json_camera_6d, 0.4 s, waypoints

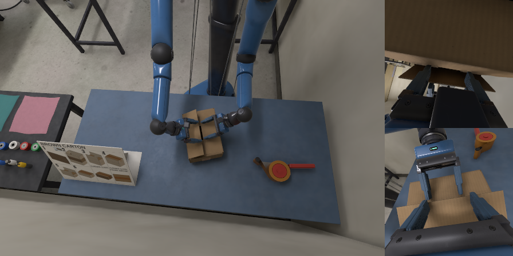R 24 18 963, 78 11 62, 15 92 -35, 94. L 69 10 1000, -79 33 52, 15 92 -35, 81. Base. Camera 1067, -6 -34 -94
{"right": {"position": [0.024, 0.018, 0.963], "rotation": [0.612, -0.365, -0.701, 0.152, 0.925, -0.349], "gripper": 0.094}, "left": {"position": [0.069, 0.010, 1.000], "rotation": [0.596, 0.195, 0.779, 0.154, 0.925, -0.349], "gripper": 0.081}, "base": [0.000, 0.000, 0.000]}

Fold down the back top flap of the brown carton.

{"right": {"position": [0.029, 0.022, 0.969], "rotation": [0.578, -0.350, -0.737, 0.118, 0.930, -0.348], "gripper": 0.094}, "left": {"position": [0.078, 0.010, 1.002], "rotation": [0.602, 0.188, 0.776, 0.154, 0.926, -0.344], "gripper": 0.089}, "base": [0.000, 0.000, 0.000]}
